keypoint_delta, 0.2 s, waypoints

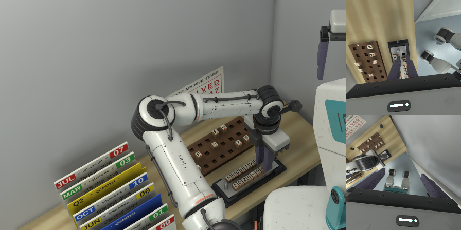R 322 962 903, 0 100 0, 100 0 -10, 128. L 139 1315 913, 0 100 0, 56 0 -83, 20. Camera 2149, -7 76 64, 100 9 0

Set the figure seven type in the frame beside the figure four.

R500500500 L487487519505499494499500504
